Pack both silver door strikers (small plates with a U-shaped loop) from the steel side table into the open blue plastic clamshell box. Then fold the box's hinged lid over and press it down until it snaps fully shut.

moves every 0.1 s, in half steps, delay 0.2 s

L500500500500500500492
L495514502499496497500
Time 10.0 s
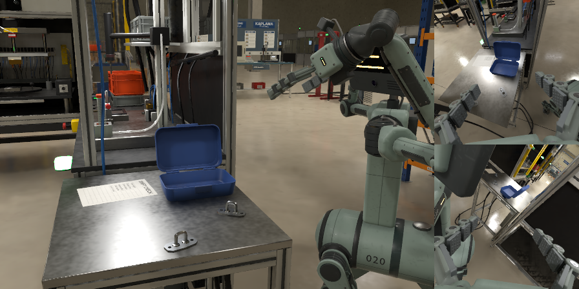C514 R614530620430546445430473566116e664567707 L540521466445554564574496567116e625555438

L490536505495492496476
L482562508492486493500
L475584510491480488460
L470596512490478488500
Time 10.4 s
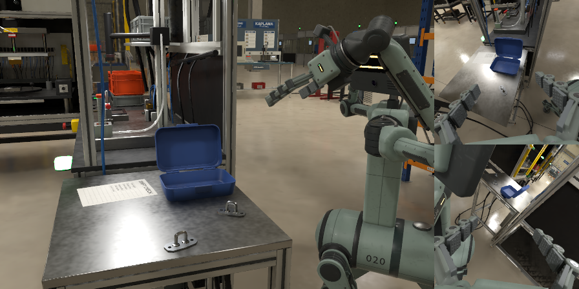C514 R614530620430546445430473566116e664567707 L538529468443558559570496572113e629557438

L470600512488478487460
L472600513486476486470
L470600512487476484471
L469600514488478485500e506488502
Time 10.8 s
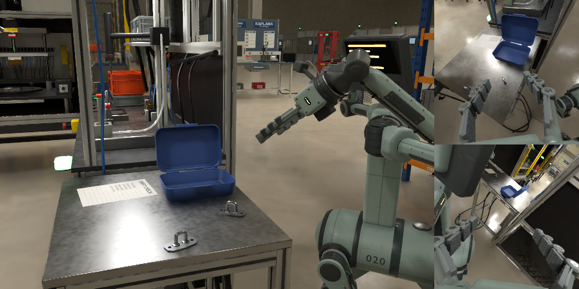C514 R614530620430546445430473566116e664567707 L531551470441568543556496583061e637558438

L467598514490478488491e502488501
L468584512491480490500e489482500
L472566511492486493500
L478546509493492495500
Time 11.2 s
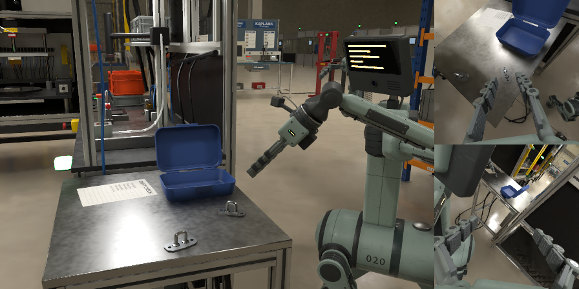C514 R614530620430546445430473566116e664567707 L524572473442577528541498591042e637554439

L485528507497494497500
L490514503
hold
L500500500
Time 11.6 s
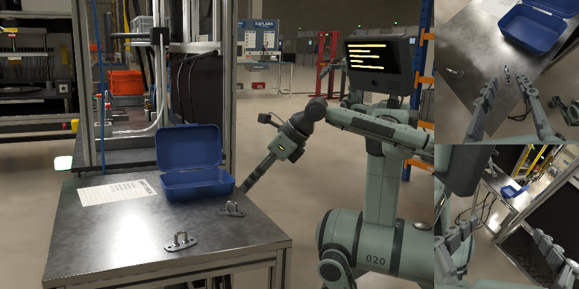C514 R614530620430546445430473566116e664567707 L520579475443579523537500593042e634552439

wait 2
L490512503
L476530506
L465544513
L460552515500502500482
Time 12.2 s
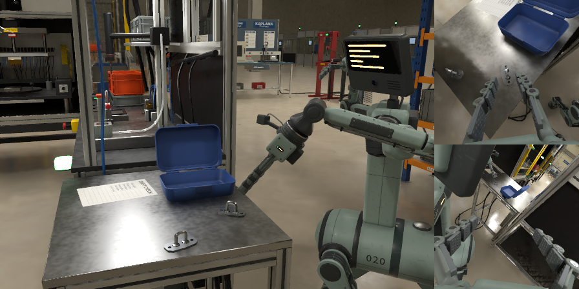C514 R615530620430546445430473566116e664567707 L519581476443579523537500593042e632552438

L465546513
L476534508
L487518506
hold
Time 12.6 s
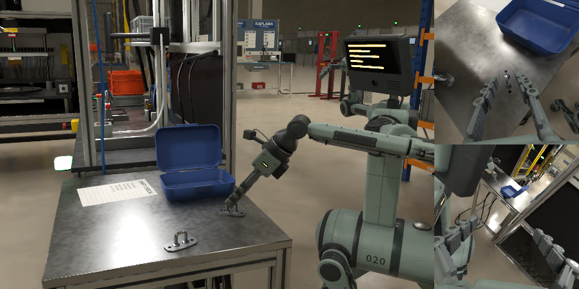C514 R614530620430546445430473566116e664567707 L511591478444579523538500593042e626552438

hold
hold
hold
L500500500500500500465
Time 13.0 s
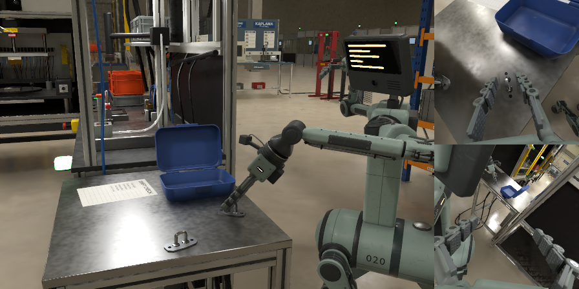C514 R614530620430546445430473566116e664567707 L510593479443579523538500593039e625552438

hold
hold
hold
hold
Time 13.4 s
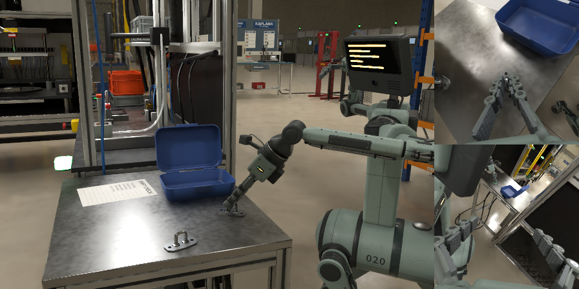C514 R614530620430546445430473566116e664567707 L510593479443579523538500593008e625552438

hold
L500478500500498500500e498504499
L499452502e492506499
L496428516500496500500
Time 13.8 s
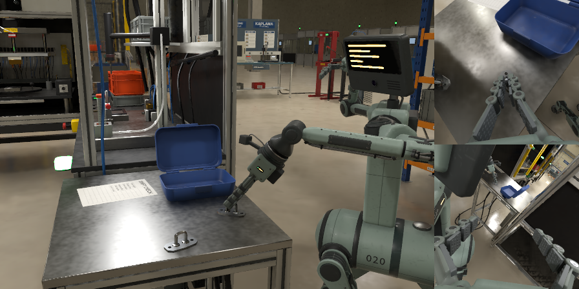C514 R614530620430546445430473566116e664567707 L510592479444579523538500593007e625552438

L490420534500492500500
L480440561500488500500
L473468586499486502500
L468486599499484502500e406508512
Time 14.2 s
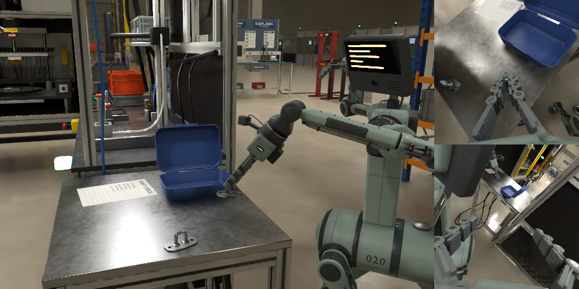C514 R614530620430546445430473566116e664567707 L508577484443579520533500594007e616551438

L470492600502484501500e392524520
L470498600502484501500
L469504595499486502500
L476514578500488500500
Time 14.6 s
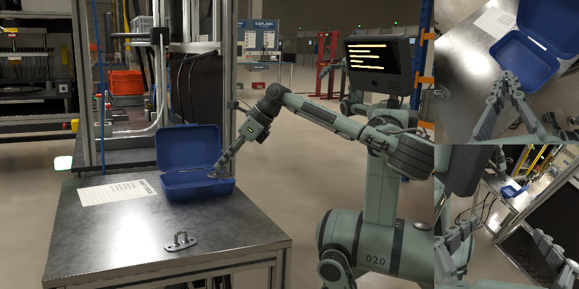C514 R614530620430546445430473566116e664567707 L502574505440579513521500598007e593555443

L484520556502490501500
L493520531501494503500
L498518512
L499510502500498500500
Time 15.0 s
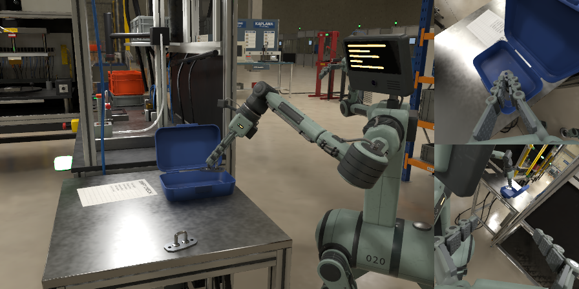C514 R614530620430546445430473566116e664567707 L497577521439579507512500599007e578560450

hold
hold
hold
hold
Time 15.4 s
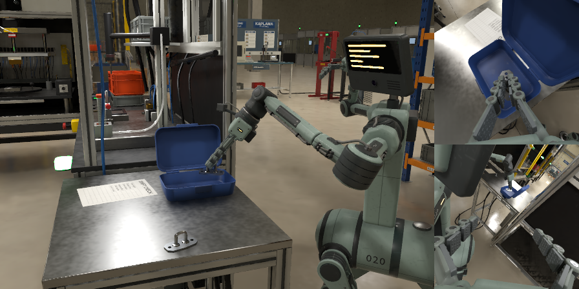C514 R614530620430546445430473566116e664567707 L497579522439579507511500599007e577561450

L500520500
L501540498
L501548498
L502546501
L500534500
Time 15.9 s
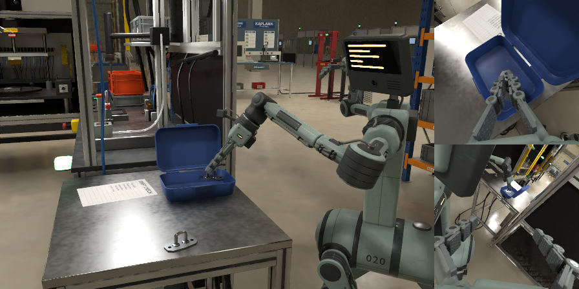C514 R614530620430546445430473566116e664567707 L497586521439579507511500599007e580560449

L500522500501502498520
hold
L502502501500500500500
hold
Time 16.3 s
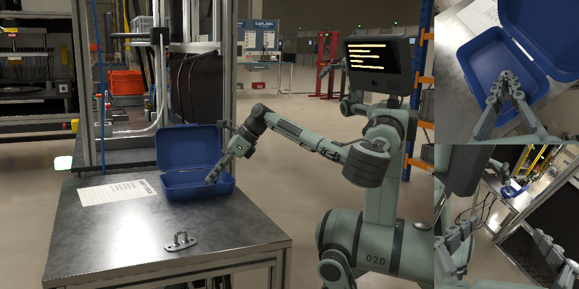C514 R614530620430546445430473566116e664567707 L497591521439579507512500599008e581559448

hold
hold
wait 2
L507476498500498500500
L515450495500494500500
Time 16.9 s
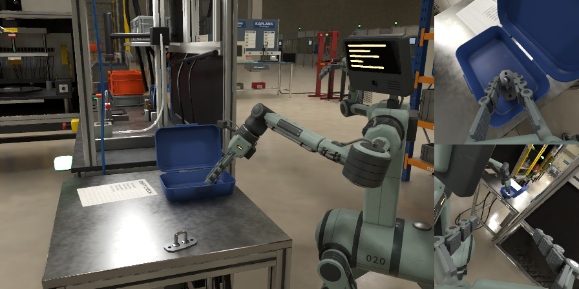C514 R614530620430546445430473566116e664567707 L497592521439579507511500599028e581559448

L518432475499488502500
L516428450499480502504
L505448421499474502500
L492476399499468502506
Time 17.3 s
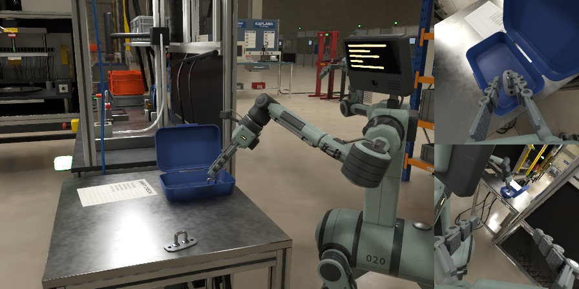C514 R614530620430546445430473566116e664567707 L500580517438578503505500600028e582558447

L487492389499466502500
L485498388499466504503e542486485
L486498388497464503500e537490486
L487498389499464504500e531490490
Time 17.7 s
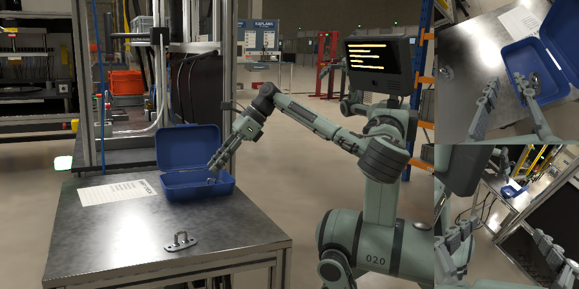C514 R614530620430546445430473566116e664567707 L498575496438577488481500598035e593554443

L487498389499466504500e529490491
L487498391497466503504e521488495
L485502390497466503500e511492498
L483508394499466504500e504496499
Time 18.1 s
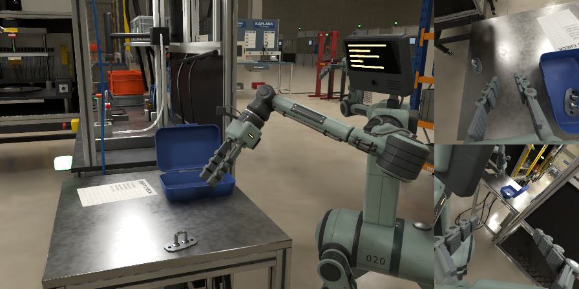C514 R614530620430546445430473566116e664567707 L496575471441576471456500590038e599552441

L480516414499472504500
L478520437497480503500
L482520462497488501500
L487516483500494500500
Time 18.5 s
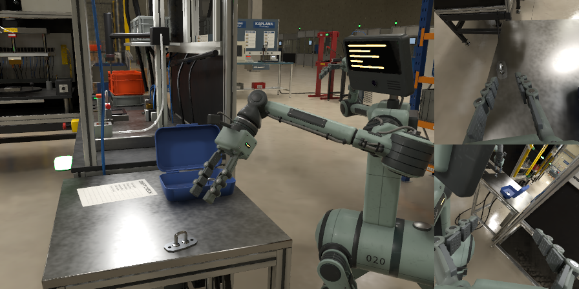C514 R614530620430546445430473566116e664567707 L492577450448574458437500578041e599551441

L493508495
hold
hold
hold
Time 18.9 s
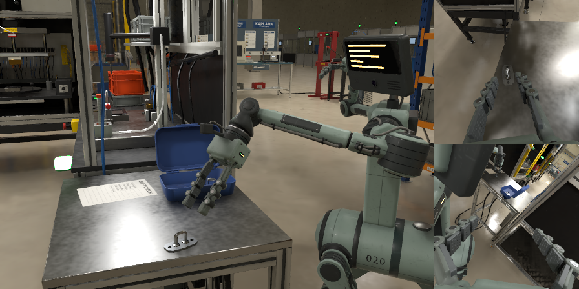C514 R614530620430546445430473566116e664567707 L489580446450574456434500575041e598551442

hold
L489516490500508500500
L479534477500516500500
L470546470500514500500
L465548472499508502483
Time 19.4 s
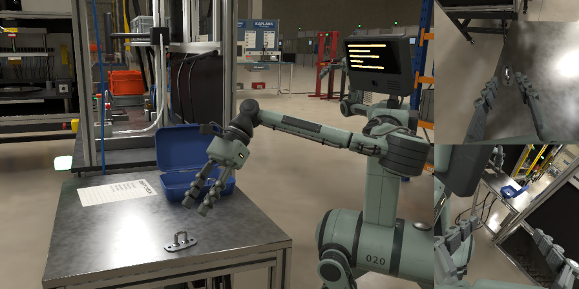C514 R614530620430546445430473566116e664567707 L488582444448574457437500577041e599551441

L471540481
L481528487500502500500
L492512493
L496502499
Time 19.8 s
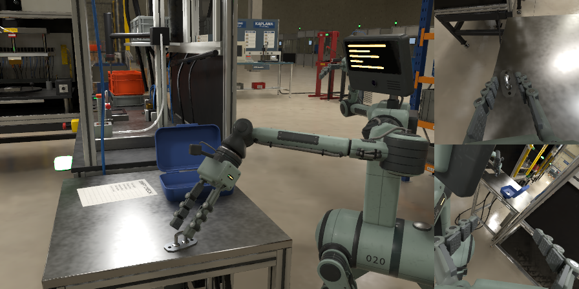C514 R614530620430546445430473566116e664567707 L481591439446574460441500581034e597551442

L499500502
L500500500500500500476
hold
L500500500
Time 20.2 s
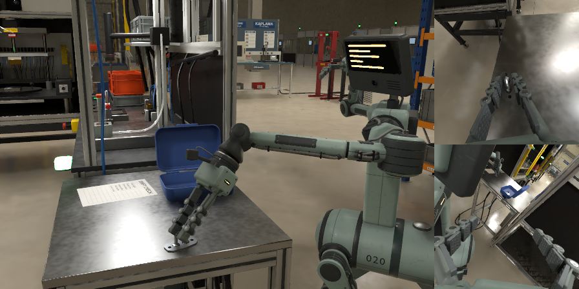C514 R614530620430546445430473566116e664567707 L481592438446574460441500581022e597552442

hold
hold
hold
L500476500500502500500
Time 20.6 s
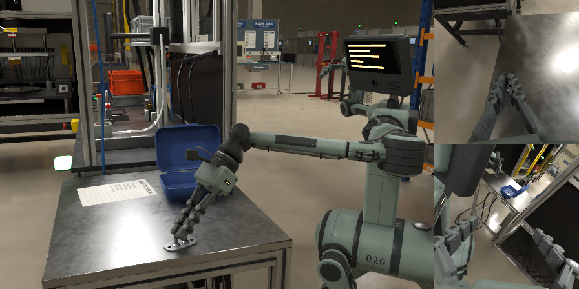C514 R614530620430546445430473566116e664567707 L481592438446574460441500581008e597552442

L501450504500506500500
L499426519500512500500
L497420537500520500500
L496442564500528500500
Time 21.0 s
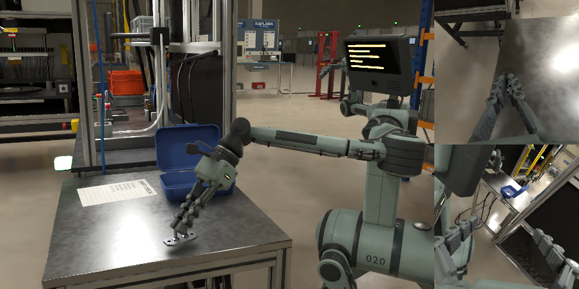C514 R614530620430546445430473566116e664567707 L481585439445574462444500583007e597552442

L494470587499534502500e496510501
L491488599499536502500
L493496602500536500500
L493496600500536500500
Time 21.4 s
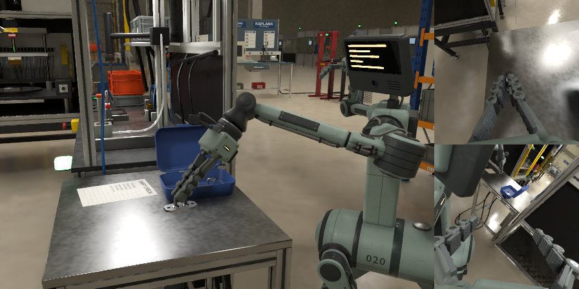C514 R614530620430546445430473566116e664567707 L480574455437574475464500593007e595553442

L495498600502538501500
L496498599503538499500
L494496598500536500500
L493496600500536500500
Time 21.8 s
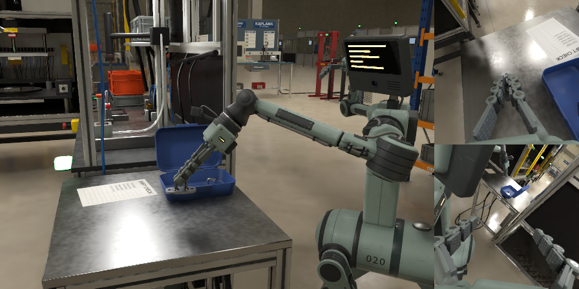C514 R614530620430546445430473566116e664567707 L478574477433574494491500600007e591555444

L495498600500536500500
L496502599500536500500
L496506592502536501500
L496514575502532501500
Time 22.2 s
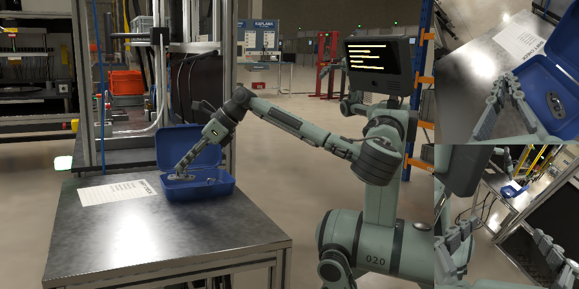C514 R614530620430546445430473566116e664567707 L477573499434574512519501598007e582559447

L498522552500524500500
L499522527500514500500
L500518511502508501500
L501510503
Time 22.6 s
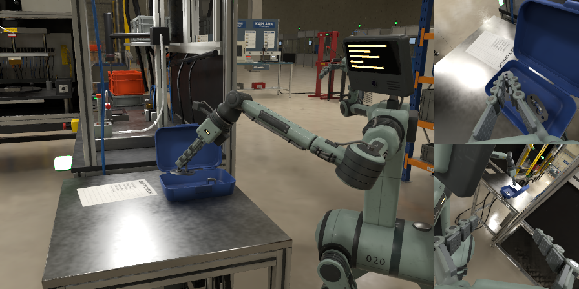C514 R614530620430546445430473566116e664567707 L476577514438574526539501592007e578561450

hold
hold
hold
L500518500
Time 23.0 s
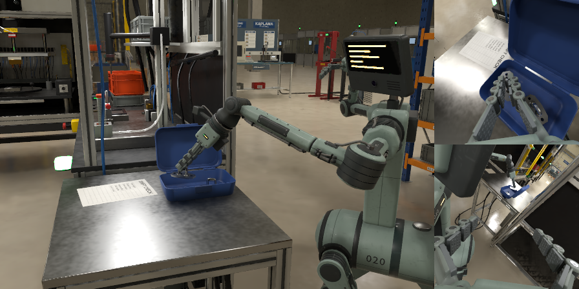C514 R614530620430546445430473566116e664567707 L476579515438574528541500591007e579560449

L500540500
L500548500
L500544500
L500532500
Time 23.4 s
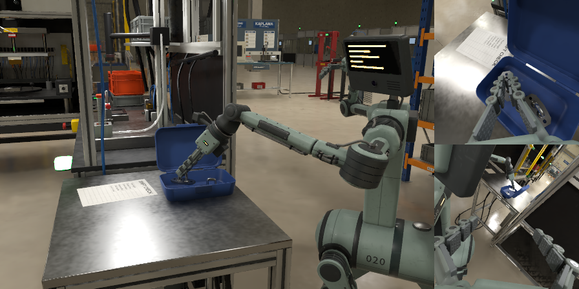C514 R614530620430546445430473566116e664567707 L476586515438574528541500591007e581560448

L501520498500500500520
L503510499
hold
hold
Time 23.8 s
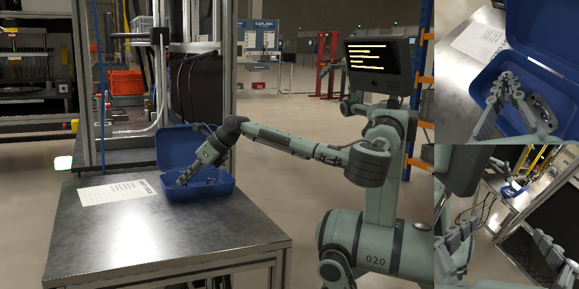C514 R614530620430546445430473566116e664567707 L476591515438573528541500591011e582559448

L499500502
hold
hold
hold
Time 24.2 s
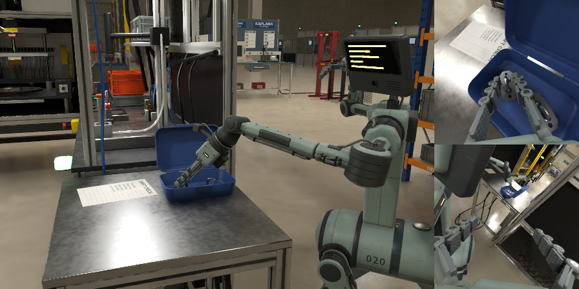C514 R614530620430546445430473566116e664567707 L476592515438574528541500591028e582559448

L505476498
L510448495498498499500
L515420495
L515406499501496498495
L512400513501494498500
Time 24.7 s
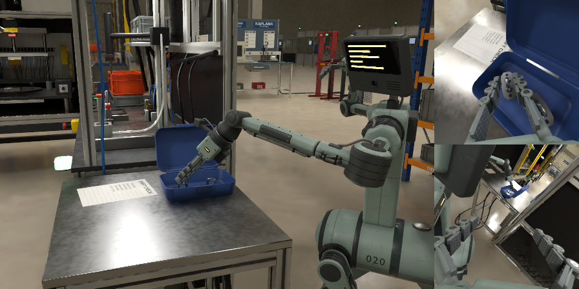C514 R614530620430546445430473566116e664567707 L478584514438574527540501592028e581559448

L507402534501492498486e431520543
Re502498501 L500410553499488497500e413512564
L496418569498486499489
L492424580498486499500
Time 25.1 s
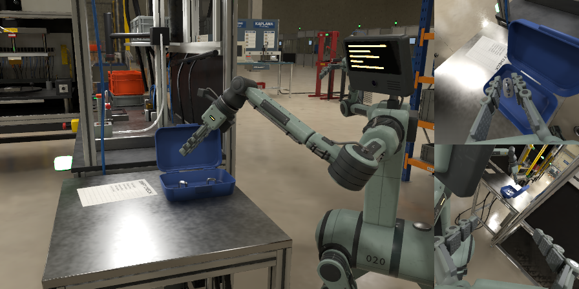C514 R614530620430546445430473566116e664567707 L480562519438575524536499593014e568562457

L492434586499486497492
L492450593501486498500
L493470602500486500500
L492498604498486499500
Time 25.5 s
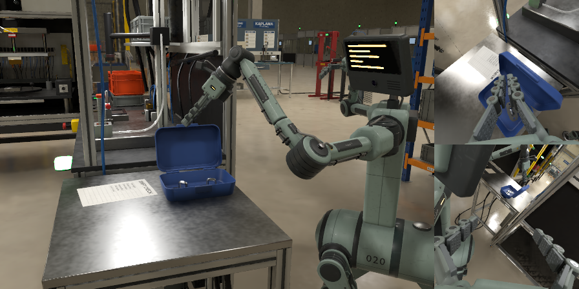C514 R614530620430546445430473566116e664567707 L479546536437576517526500597000e549559478

L491526599500486500500
L495558579500488500500
L498580557500490500500
L500580530500492500500
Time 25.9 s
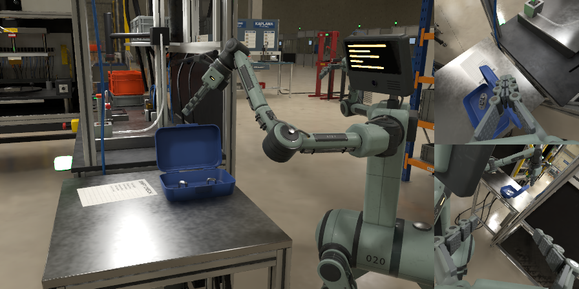C514 R614530620430546445430473566116e664567707 L477550560437577509514500599000e541558494

L500568511501494498500
L502546501
L501528498
L501512498500500500500
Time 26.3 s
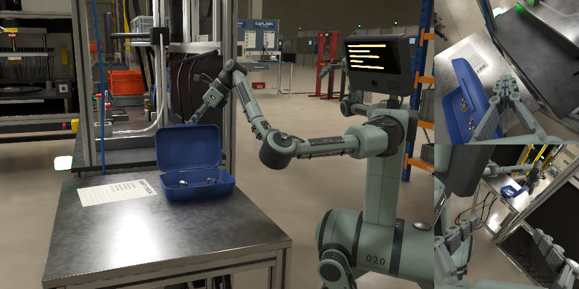C514 R614530620430546445430473566116e664567707 L477564564437577506509500600000e541565494

hold
hold
hold
L504492482
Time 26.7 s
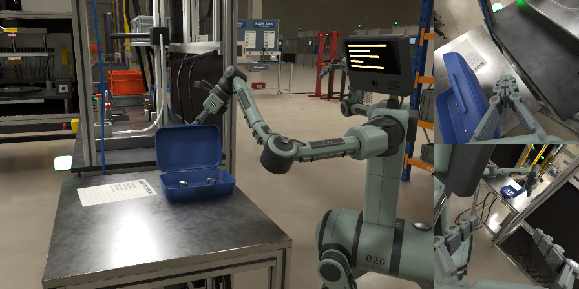C514 R614530620430546445430473566116e664567707 L477567564437577506509500600000e542566493

L510482466
L515474452
L516472444
L518472432
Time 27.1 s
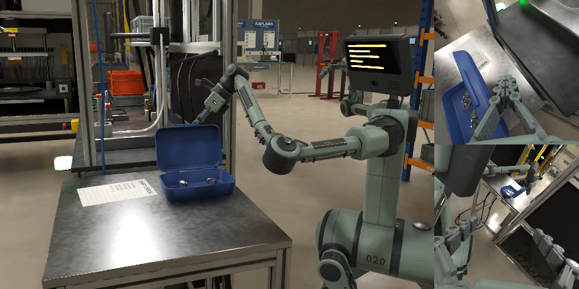C514 R614530620430546445430473566116e664567707 L479563557437577506509500600000e544565488

L521474420
L523482415
L521492414
L519508413
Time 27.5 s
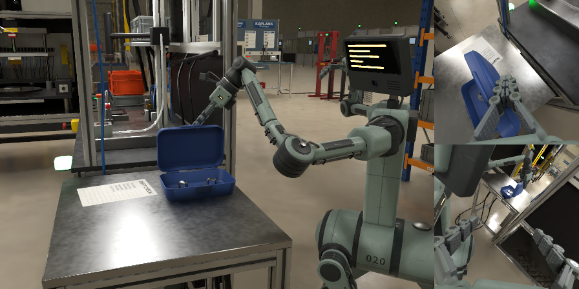C514 R614530620430546445430473566116e664567707 L484558540437577506509500600000e551563476

L520522416
L518536421
L516546427
L513556435
